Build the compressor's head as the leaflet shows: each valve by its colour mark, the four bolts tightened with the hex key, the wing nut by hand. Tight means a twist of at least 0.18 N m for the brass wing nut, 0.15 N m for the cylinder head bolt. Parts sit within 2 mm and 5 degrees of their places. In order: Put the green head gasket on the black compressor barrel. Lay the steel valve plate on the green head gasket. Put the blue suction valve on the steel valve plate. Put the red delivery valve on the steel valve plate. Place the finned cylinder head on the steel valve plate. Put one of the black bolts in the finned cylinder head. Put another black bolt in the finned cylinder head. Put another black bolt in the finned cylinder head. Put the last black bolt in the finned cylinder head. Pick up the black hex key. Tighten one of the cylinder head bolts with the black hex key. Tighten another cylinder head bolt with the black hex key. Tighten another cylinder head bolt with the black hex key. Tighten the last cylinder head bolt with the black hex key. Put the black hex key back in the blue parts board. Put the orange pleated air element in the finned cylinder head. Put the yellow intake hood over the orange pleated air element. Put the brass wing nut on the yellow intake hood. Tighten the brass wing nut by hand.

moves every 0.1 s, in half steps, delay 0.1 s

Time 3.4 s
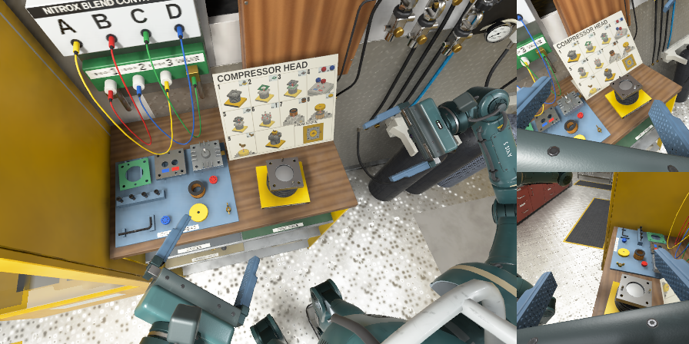C565 R561623319410528466458469585110e652653295 L486602271527539588582540458110e423637208

hold
R500494500 L500494500
R500482500e500482500 L500482500e500482500
R500466500e500466500 L500466500e499466498
R500454500e501456502 L500454500e501456502
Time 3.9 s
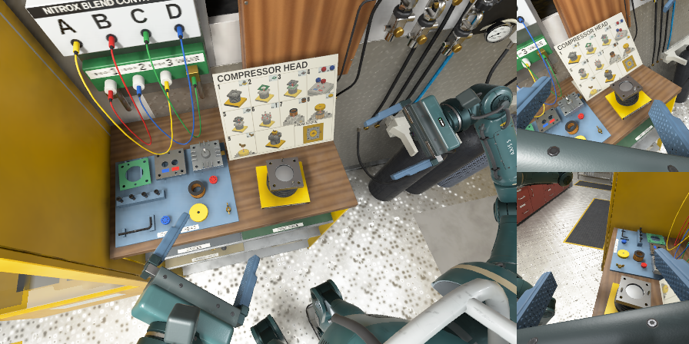C565 R561620319410528466458469585110e652652295 L486599271527539588582540458110e423635208

R500452500e499456503 L500452500e500454504
R500456500e499458503 L500456500e501456502
R500460500e500460500 L500460500e500460500
R500462500e502460499 L500462500e500462500
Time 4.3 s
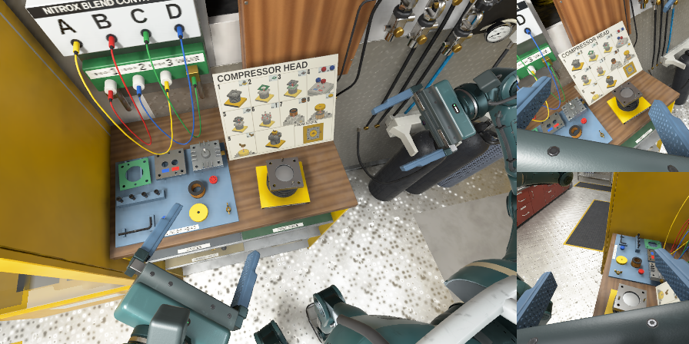C565 R561610319410528466458469585110e652642296 L486588271527539588582540458110e423625209

R500466500e501464497 L500466500e499466498
R500476500e502470495 L500476500e500474494
Re500486496
hold
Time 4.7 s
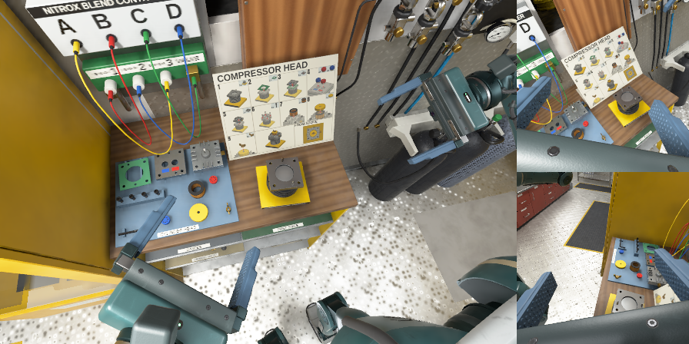C565 R561603319410528466458469585110e652634295 L486582271527539588582540458110e423617208

hold
hold
hold
B501500497
R500500500 B504500485
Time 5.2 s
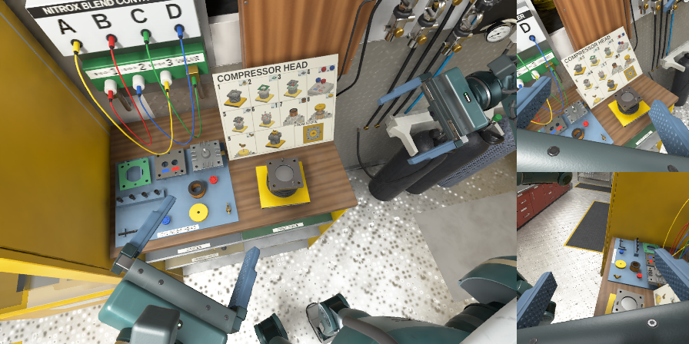C565 R561604319410528466458469585110e652634295 L486582271527539588582540458110e423617208

B509499467
B513499451
B514499444
B514499445
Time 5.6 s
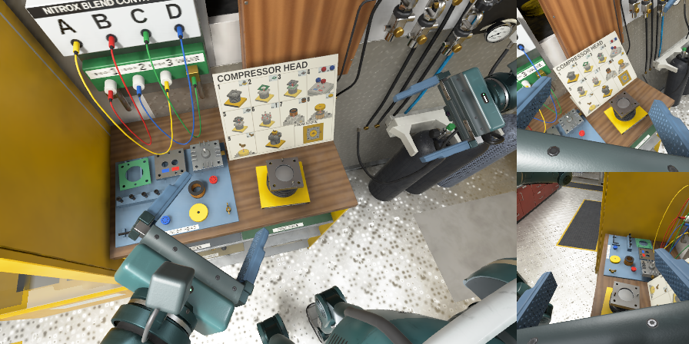C565 R570604321407528475466469589110e658634289 L490582280535539585577540451110e423617223

B512499455
B508499470
B503499488
hold
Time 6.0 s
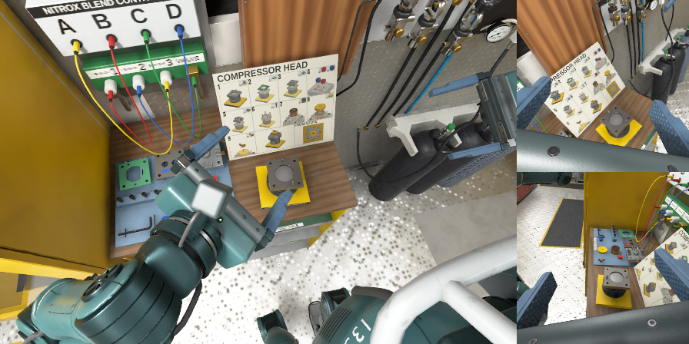C565 R584604323405528488479469593110e667634279 L499582294546539580570540440110e424617246

hold
hold
hold
hold
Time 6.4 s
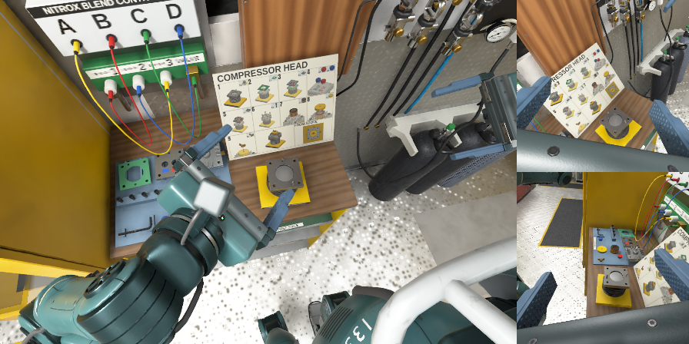C565 R584604323405528488479469593110e667634278 L499582293546539580570540440110e425617246

hold
hold
L500500504497500499500
L497502516494500496500
L494504530490498491500e499502498
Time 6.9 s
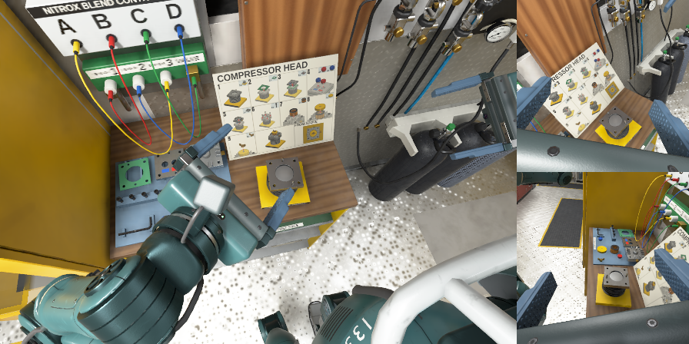C565 R584604323405528488479469593110e667634278 L499582294546539579570539440110e425617247

L489508545487496488500e498500494
L483512562482494485500e499498498
L477522577478492481500e503502501
L468536591475488479500e499506496
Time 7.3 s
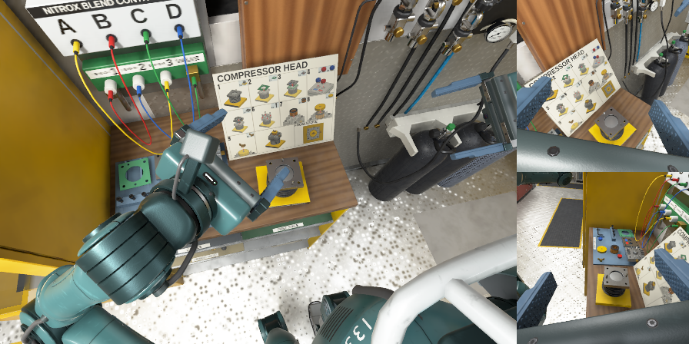C565 R584604323405528488479469593110e667634278 L497584304548543576574526438110e425618246

L456556604471484479500e499504496
L444574613471478479500e499504496
L432594615470472481500e499506496
L416618612468468484500e502510499
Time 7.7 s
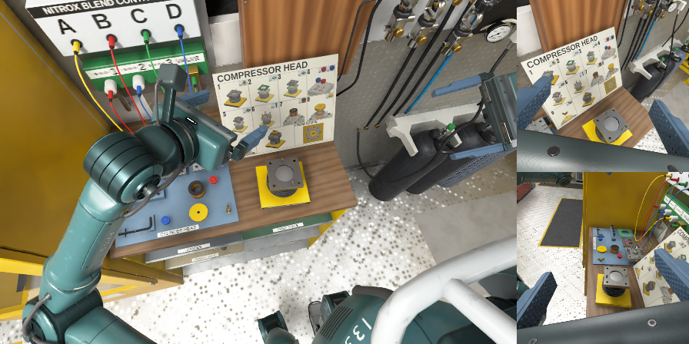C565 R584604323405528488479469593110e667634279 L488596326547552572584501445110e425619246

L399638602470466488500e501510497
L385656586472462493500e497506493
L371666567473460497500e497506493
L362666543475460503500e499506496
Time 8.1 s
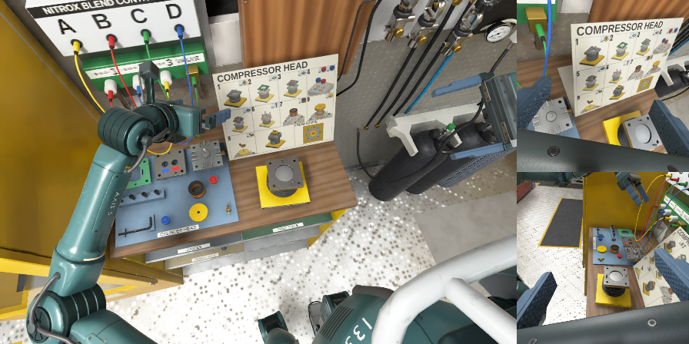C565 R584604323405528488479469593110e667634278 L466626348534564569594482470110e425620246

L356664520476462509500e499508492
L356652498479464512500e499506496
L361636483482468515500e499506496
L372612471485472516500e498504494
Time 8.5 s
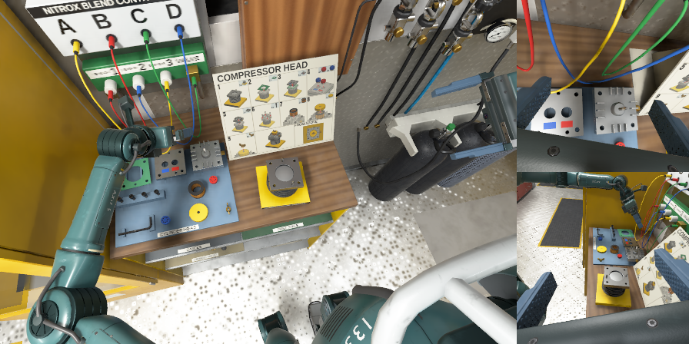C565 R584604323405528488479469593110e667634278 L435661354512577562599484501110e425622245

L386592464487476516500e498504494
L406570465489480515500e499502498
L429552469492486512500e499502498
L456530480495492508500
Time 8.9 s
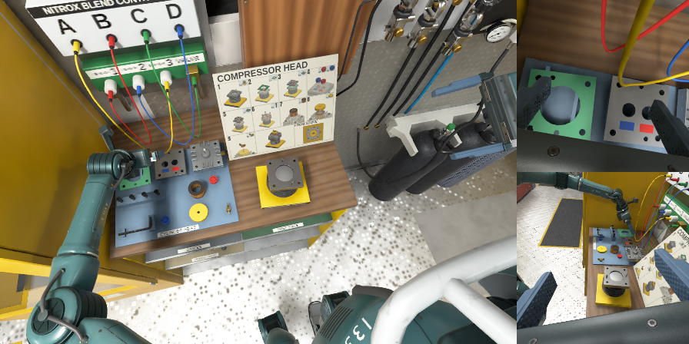C565 R584604323405528488479469593110e667634278 L410682347492584554598496520110e425623244

L479514489
L492504496
hold
hold
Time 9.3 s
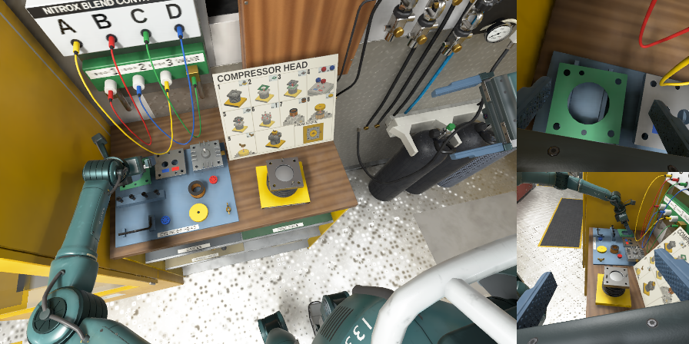C565 R584604323405528488479469593110e667634278 L404686344487585552597500524110e424623243

hold
L499502498493498498494
L497506497486496497500
L492510496481496494500
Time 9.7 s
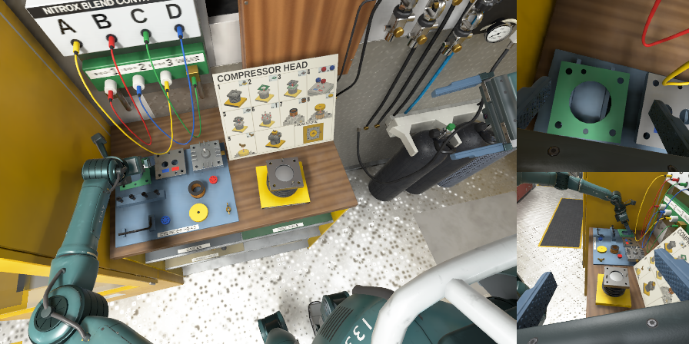C565 R584604323405528488479469593110e667634278 L404687343488587548597500525106e425623244

L490512495476496494500
L492514495476496494500
L493518494479496495500
L497524497
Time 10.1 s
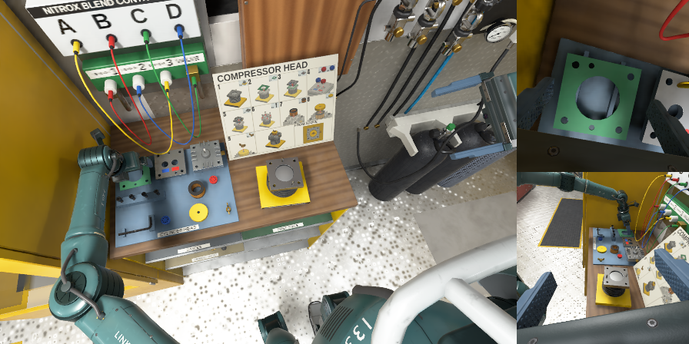C565 R584604323405528488479469593110e667634278 L402690342491594533596500528104e430623253

L499526498496500500500
L497522499
L500514500
hold
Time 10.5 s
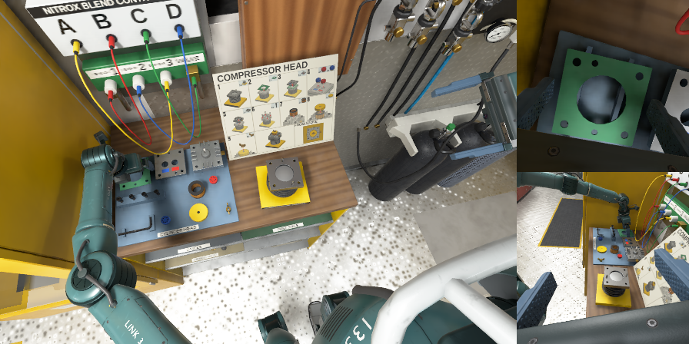C565 R584604323405528488479469593110e667634278 L401695342492595529596500528104e433625258

hold
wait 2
L500500500500500500497
hold
L500500500500500500497
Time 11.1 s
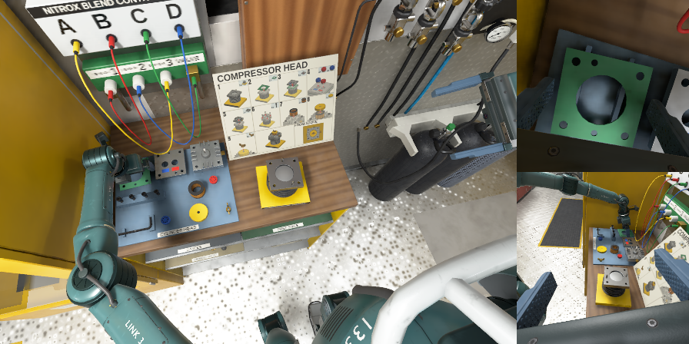C565 R584604323405528488479469593110e667634278 L402695342491595529596500528101e434626258

hold
L500500500500500500497
hold
L500500500500500500497
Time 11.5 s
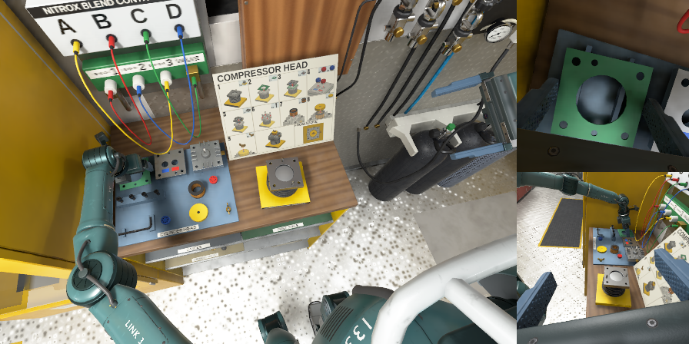C565 R584604323405528488479469593110e667634278 L402695342491595529596500528095e434626258

hold
L500500500500500500497
hold
L500500500500500500497
L500500500500500500497
hold
L500500500500500500497
hold
L500498500
L500482496
L503464486500504500500
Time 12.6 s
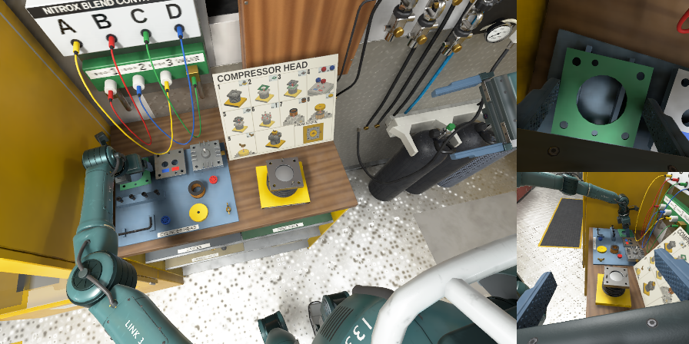C565 R584604323405528488479469593110e667634278 L402695342491595529596500528093e433625258

L511446462500514500500
L525436442500526500500
L551442447500542500500
L577456465499556498500
